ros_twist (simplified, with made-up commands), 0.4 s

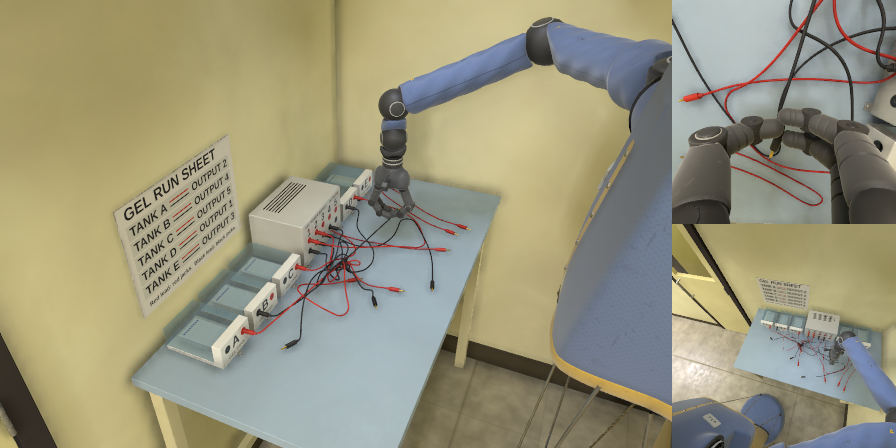R 735 -476 85, 0 1 -100, 100 10 0, 0, tips 0 -12 159, 15 3 160, -15 9 161. Base. Camera 136 843 1016, 43 -71 -55, -86 -51 -2

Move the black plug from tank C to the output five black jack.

twist: {linear: {x: -0.002, y: -0.025, z: 0.000}, angular: {x: 0.00, y: 0.00, z: 0.00}}
gripper: {position: 0.000}
thumb: {thumb_x: 0.000, thumb_y: 0.000, thumb_z: 0.000}
index: {index_x: 0.000, index_y: 0.000, index_z: 0.000}
middle: {middle_x: 0.000, middle_y: 0.000, middle_z: 0.000}
cmd_vel: {linear: {x: 0.000, y: 0.000}, angular: {z: 0.000}}
